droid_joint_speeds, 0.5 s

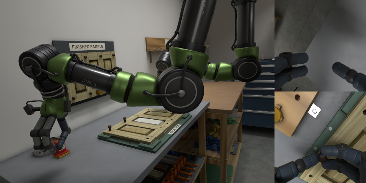R joints -15 -9 114 -37 -86 -120, 441 -199 56, 1 -2 -100, -65 76 -3, 2, tips 0 -10 129, 12 10 130, -12 9 130. L joints 28 9 103 19 -111 98, 452 438 92, -18 33 -93, 44 -81 -38, 36, tips 0 27 129, 12 -26 130, -12 -26 131. Torso joints 716. Base. Camera 3 678 320, 56 -81 -19, -83 -55 -9

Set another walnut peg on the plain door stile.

[-0.36, 0.51, -0.57, -0.08, -0.17, 0.32, 1.00, 0.000, 0.000, 0.000, 0.000, 0.000, 0.000, 0.000, 0.000, 0.000, 0.00, 0.00, 0.00, 0.00, 0.00, 0.00, 0.71, 0.000, 0.000, 0.000, 0.000, 0.000, 0.000, 0.000, 0.000, 0.000, 0.000, 0.000, 0.000, 0.000]
